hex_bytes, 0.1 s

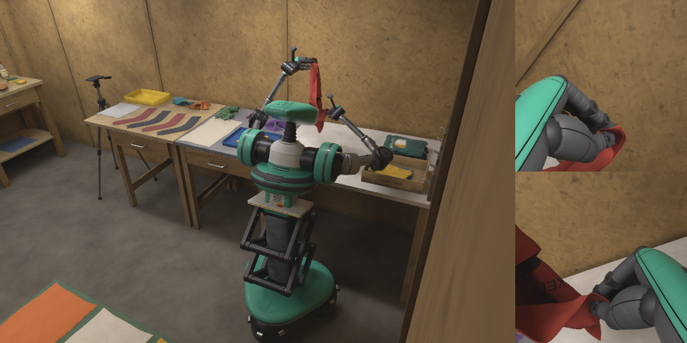R 364 902 2065, -49 51 71, 80 -7 60, 0, tips 15 42 124, 22 51 126, 4 47 125, -13 47 121, -27 49 109. L 277 623 2159, 93 15 34, 34 1 -94, 0, tips 16 -38 125, 22 -50 125, 5 -48 125, -13 -47 121, -27 -49 109. Base. Camera 1164, -3 53 85, 100 5 0

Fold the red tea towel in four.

80286177482D77B79CFEF8008008008008008008008008008008008008008008007B67BE7DB7A47DF83AFFB800800800800800800800800800800800800800800800800800800
